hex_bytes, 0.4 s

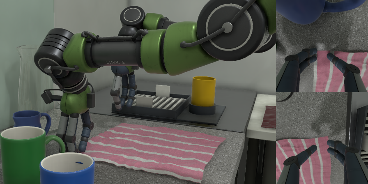R -37 253 1037, 0 100 1, 37 -1 93, 26, tips 0 -22 145, 12 21 147, -12 21 147. L -129 305 806, 0 100 0, 38 0 93, 25, tips 0 22 146, 12 -21 146, -12 -21 147. Base. Camera 323, 1 21 98, 100 -3 0

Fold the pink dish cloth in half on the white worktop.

7E87FE9918017FC795C9D8008008008008008008008008008018037F1800800800C73800800800800800800800800800800800800
